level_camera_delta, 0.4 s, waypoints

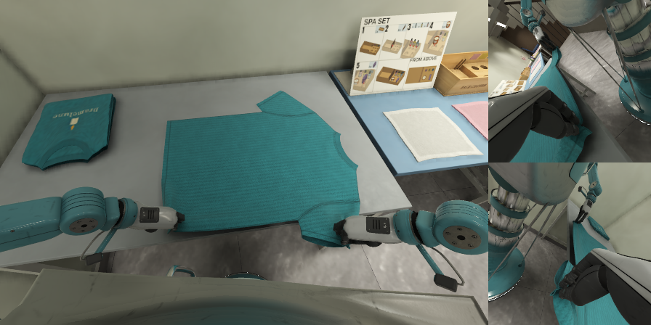R 255 530 124, -1 100 4, -95 -2 30, 0, tips 14 35 125, 22 48 125, 4 49 125. L -200 560 168, -3 99 16, -99 0 -14, 0, tips 12 -38 125, 22 -51 126, 4 -53 127. Base. Head 3 56. Camera 613, 0 83 56, 100 0 0

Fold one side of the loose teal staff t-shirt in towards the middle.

R503494478498499500500t506539481i495475486m502487492 L504498477499500500500t508459479i497524487m501515492 E501500
